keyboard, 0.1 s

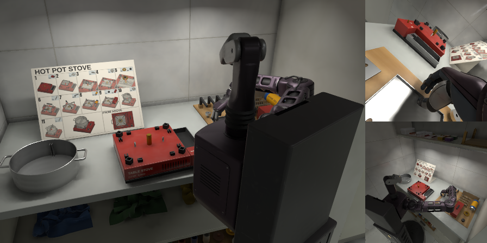R 169 611 1135, 1 100 0, -95 0 -33, 16, tips 13 25 104, 20 53 105, 5 53 105, -8 34 56, -18 33 50. Base. Camera 643, 0 47 88, 100 -1 0

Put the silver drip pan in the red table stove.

> f2
